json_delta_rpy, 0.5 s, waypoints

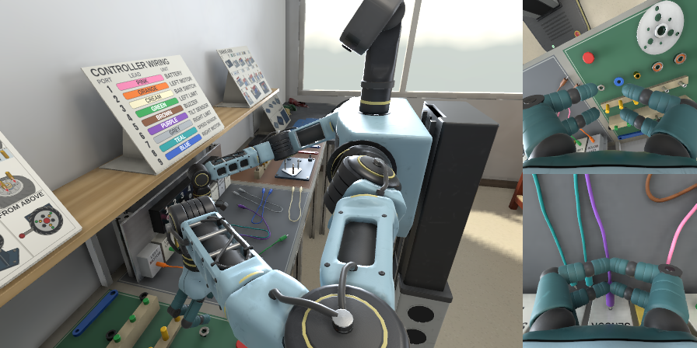R 556 -79 29, 0 -1 -100, -1 100 -1, 0, tips 19 -4 107, 19 5 108, -19 7 109, -19 -7 109. L 328 330 172, 0 0 -100, 38 92 0, 26, tips 19 21 109, 19 -21 109, -19 -21 109, -19 21 109. Base. Camera 99 666 660, 28 -85 -44, -96 -29 -4

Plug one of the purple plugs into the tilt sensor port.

{"right": {"position": {"x": 15.4, "y": 0.2, "z": 4.3}, "rotation": {"roll": 0.2, "pitch": -0.5, "yaw": 0.0}, "thumb": {"thumb_x": 0.0, "thumb_y": 7.9, "thumb_z": -6.8}, "index": {"index_x": 0.0, "index_y": -12.9, "index_z": -11.8}, "middle": {"middle_x": 0.0, "middle_y": -15.9, "middle_z": -14.2}, "ring": {"ring_x": 0.0, "ring_y": 15.1, "ring_z": -14.0}}, "left": {"position": {"x": 0.6, "y": 0.1, "z": -0.2}, "rotation": {"roll": 0.0, "pitch": 0.2, "yaw": 0.5}, "thumb": {"thumb_x": 0.0, "thumb_y": 0.1, "thumb_z": -0.2}, "index": {"index_x": 0.0, "index_y": 0.0, "index_z": -0.6}, "middle": {"middle_x": 0.0, "middle_y": 0.4, "middle_z": 0.1}, "ring": {"ring_x": 0.0, "ring_y": -0.4, "ring_z": 0.1}}, "base": {"forward": 0.1, "left": -0.1, "turn_left": 0.0}}
